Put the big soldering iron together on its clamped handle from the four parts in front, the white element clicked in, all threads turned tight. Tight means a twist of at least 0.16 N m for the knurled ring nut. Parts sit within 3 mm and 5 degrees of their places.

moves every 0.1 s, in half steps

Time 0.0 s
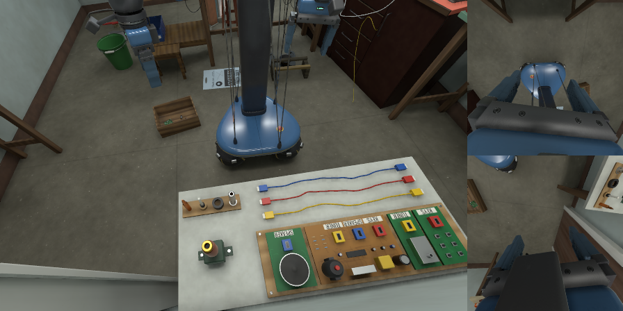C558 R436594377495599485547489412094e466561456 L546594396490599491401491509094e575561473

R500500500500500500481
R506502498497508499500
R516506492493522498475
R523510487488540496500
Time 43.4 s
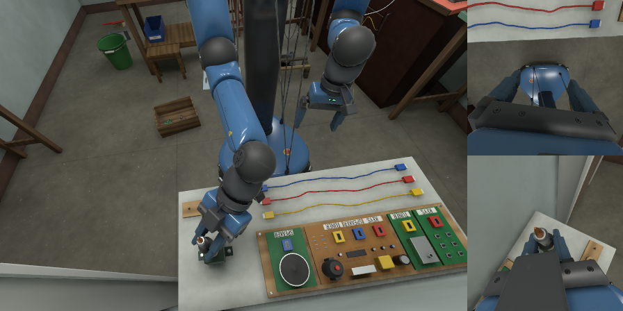C558 R476622267447571453433500575033e485580375 L552624350490599491401491509094e581591427

R498504505500580500500
R500504504500570500500
R500504504502556499500
R501504504500532500500
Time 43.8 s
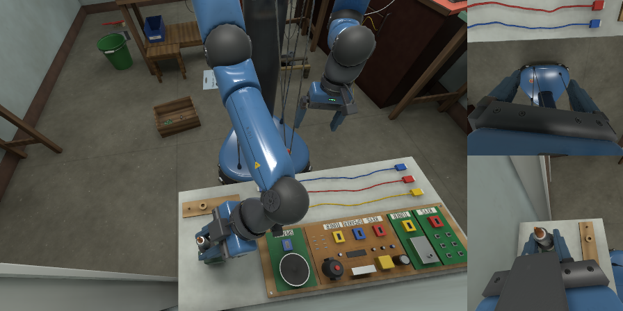C558 R476622268431570483476500597033e493564354 L552624350490599491401491509094e581591427

hold
R503504501501502497500
hold
hold
R502500499500500500500
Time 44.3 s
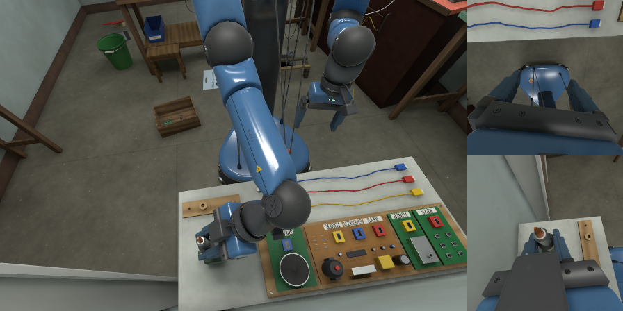C558 R476622269431570484477500597033e494561352 L552624350490599491401491509094e581591427

hold
hold
hold
R500500500
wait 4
R500500500500500500510
hold
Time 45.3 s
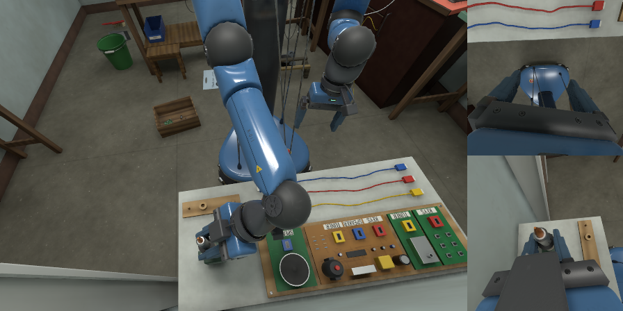C558 R476622269431570484477500597033e494562353 L552624350490599492401491509094e581591427

hold
hold
hold
hold
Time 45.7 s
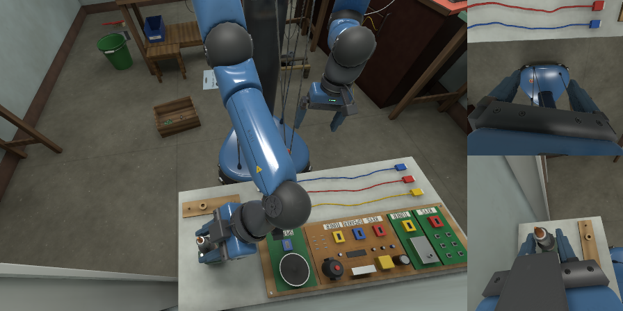C558 R476622268431570484477500597043e494562353 L552624350490599492401491509094e581591427

R502500499500488500500
R504502499501466497500
R504504499501444497500
R500502496500428500500
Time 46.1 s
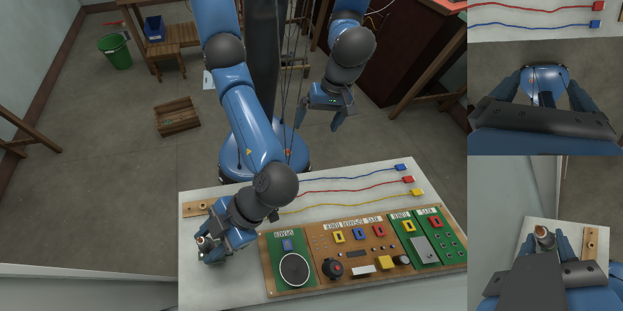C558 R477622268440572464448500585043e491572363 L552624350490599492401491509094e581591427

R500500496498420501500
R503498497498416501500
R505498496498416501500
R505498496498418501500
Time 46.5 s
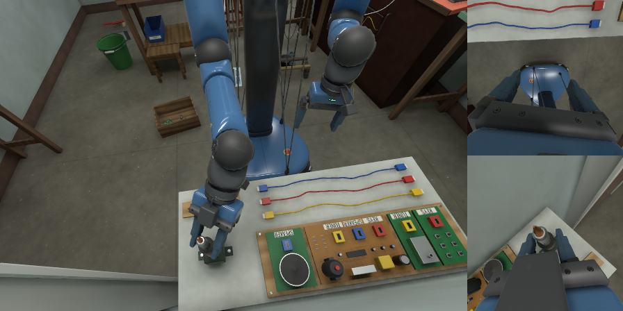C558 R477622267474571435407501538043e481584383 L552624350490599492401491509094e581591427

R506500498501422502500
R506500498501426502500
R506500500500428500500
R507500502500426500500
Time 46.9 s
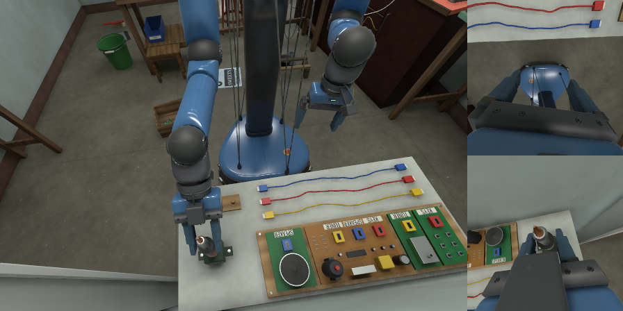C558 R478622267513571431402500482043e474586388 L552624350490599492401491509094e581591427

R509498501500422500500
R509498501499416498500
R508500503499412498500
R506500504500414500500
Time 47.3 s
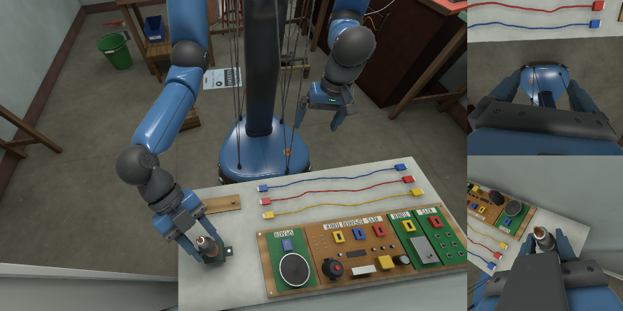C558 R480622267552571452432500426043e467581376 L552624350490599492401491509094e581591427

R504498505500416500500
R504498505500426500500
R502498506500438500500
R502498506501458502483
